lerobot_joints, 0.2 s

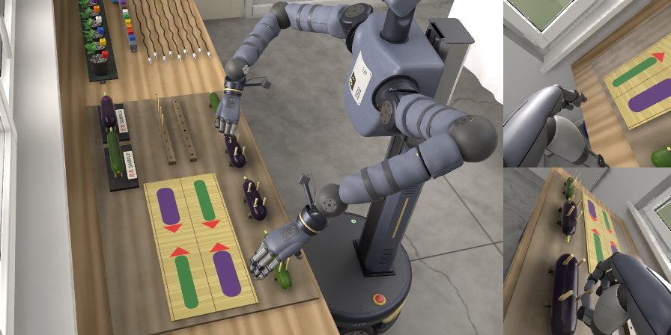R joints 62 51 -83 108 86 -39 -31, 475 -100 840, 9 10 -99, 22 97 12, 0, tips 18 36 106, 19 54 108, 7 44 69, -9 41 62, -22 40 56. L joints 7 121 -35 116 78 -22 47, 430 510 973, 0 0 -100, -97 -22 0, 96, tips 15 12 123, 21 -106 124, 4 -106 125, -13 -107 122, -28 -104 102. Torso joints 679. Base. Camera 653 1295 2042, -13 -71 -69, -99 12 6
{"right_j1.pos": 61.9, "right_j2.pos": 51.2, "right_j3.pos": -83.0, "right_j4.pos": 107.6, "right_j5.pos": 86.2, "right_j6.pos": -39.4, "right_j7.pos": -30.9, "right_grip.pos": 0, "right_thumb_x.pos": 17.6, "right_thumb_y.pos": 35.7, "right_thumb_z.pos": 105.8, "right_index_x.pos": 19.1, "right_index_y.pos": 53.9, "right_index_z.pos": 107.8, "right_middle_x.pos": 6.6, "right_middle_y.pos": 43.7, "right_middle_z.pos": 69.5, "right_ring_x.pos": -9.5, "right_ring_y.pos": 41.0, "right_ring_z.pos": 62.1, "right_little_x.pos": -21.6, "right_little_y.pos": 40.1, "right_little_z.pos": 56.0, "left_j1.pos": 6.5, "left_j2.pos": 121.4, "left_j3.pos": -35.4, "left_j4.pos": 115.6, "left_j5.pos": 78.5, "left_j6.pos": -22.2, "left_j7.pos": 46.7, "left_grip.pos": 100, "left_thumb_x.pos": 15.0, "left_thumb_y.pos": 12.0, "left_thumb_z.pos": 123.1, "left_index_x.pos": 21.1, "left_index_y.pos": -105.7, "left_index_z.pos": 124.2, "left_middle_x.pos": 4.0, "left_middle_y.pos": -106.2, "left_middle_z.pos": 125.3, "left_ring_x.pos": -12.5, "left_ring_y.pos": -106.9, "left_ring_z.pos": 121.5, "left_little_x.pos": -28.2, "left_little_y.pos": -104.4, "left_little_z.pos": 102.2, "t1.pos": 679.4, "forward.pos": 0.0, "left.pos": 0.0, "turn_left.pos": 0.0}

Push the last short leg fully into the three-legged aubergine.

{"right_j1.pos": 61.9, "right_j2.pos": 51.2, "right_j3.pos": -83.0, "right_j4.pos": 107.6, "right_j5.pos": 86.1, "right_j6.pos": -39.4, "right_j7.pos": -30.8, "right_grip.pos": 0, "right_thumb_x.pos": 18.2, "right_thumb_y.pos": 40.0, "right_thumb_z.pos": 103.9, "right_index_x.pos": 19.7, "right_index_y.pos": 50.2, "right_index_z.pos": 105.9, "right_middle_x.pos": 6.6, "right_middle_y.pos": 43.7, "right_middle_z.pos": 69.4, "right_ring_x.pos": -9.5, "right_ring_y.pos": 41.2, "right_ring_z.pos": 62.1, "right_little_x.pos": -21.4, "right_little_y.pos": 40.2, "right_little_z.pos": 56.0, "left_j1.pos": 6.5, "left_j2.pos": 121.4, "left_j3.pos": -35.4, "left_j4.pos": 115.6, "left_j5.pos": 78.5, "left_j6.pos": -22.2, "left_j7.pos": 46.7, "left_grip.pos": 100, "left_thumb_x.pos": 15.0, "left_thumb_y.pos": 12.0, "left_thumb_z.pos": 123.1, "left_index_x.pos": 21.1, "left_index_y.pos": -105.7, "left_index_z.pos": 124.2, "left_middle_x.pos": 4.0, "left_middle_y.pos": -106.2, "left_middle_z.pos": 125.3, "left_ring_x.pos": -12.6, "left_ring_y.pos": -106.9, "left_ring_z.pos": 121.5, "left_little_x.pos": -28.2, "left_little_y.pos": -104.4, "left_little_z.pos": 102.2, "t1.pos": 679.4, "forward.pos": 0.0, "left.pos": 0.0, "turn_left.pos": 0.0}
